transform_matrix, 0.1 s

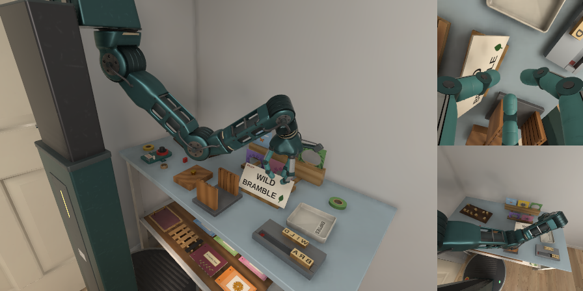R 296 -460 137, -2 4 -100, -99 16 3, 29, tips 0 -23 153, 20 12 153, -20 11 152. Camera -330 -689 538, 72 55 -42, 62 -79 2
matrix: -0.156 -0.988 -0.020 0.296 -0.987 0.155 0.043 -0.460 -0.039 0.027 -0.999 0.137; gripper: 0.029; thumb: 0.000 -0.023 0.153; index: 0.020 0.012 0.153; middle: -0.020 0.011 0.152

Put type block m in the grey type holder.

matrix: -0.027 -0.999 -0.030 0.345 -0.998 0.026 0.056 -0.414 -0.056 0.032 -0.998 0.150; thumb: 0.000 -0.022 0.153; index: 0.020 0.011 0.153; middle: -0.019 0.012 0.152
